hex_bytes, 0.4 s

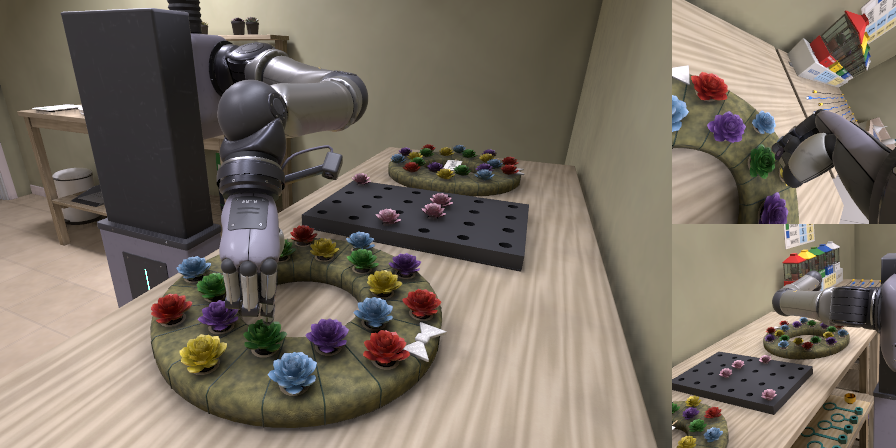R -67 235 331, 0 100 0, 6 0 -100, 0, tips 18 37 68, 14 41 105, 5 36 63, -8 33 55. Base. Camera 1177, 0 39 92, 100 -1 0

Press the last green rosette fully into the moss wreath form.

7DB7CB9307FD7EC806FFF800800800800800800800800800800800800800800800
